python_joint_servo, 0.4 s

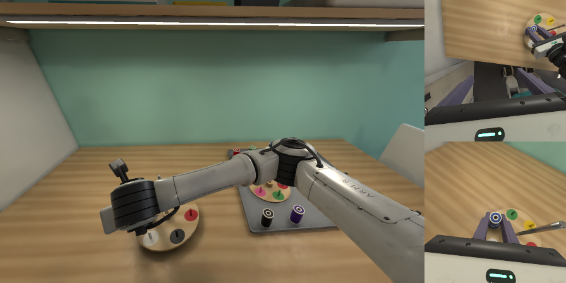R joints 83 11 -89 106 -136 86 84, 509 60 70, 63 14 -77, 22 -97 0, 31. L joints 146 52 -112 103 -53 105 -131, 370 269 297, 0 0 -100, 0 -100 0, 128. Torso joints 276. Base. Head -20 30. Camera 155 -31 470, 81 -29 -50, -34 -94 0
right.servo_j([1.454, 0.184, -1.561, 1.853, -2.378, 1.503, 1.460])
right.gripper.move(0.031)
left.servo_j([2.541, 0.916, -1.958, 1.801, -0.926, 1.841, -2.280])
left.gripper.move(0.128)
torso.move(0.276)
base.move(0.000, 0.000, 0.000)
head.move(-0.346, 0.523)

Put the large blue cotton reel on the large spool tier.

right.servo_j([1.446, 0.184, -1.567, 1.851, -2.386, 1.497, 1.462])
right.gripper.move(0.041)
head.move(-0.344, 0.524)
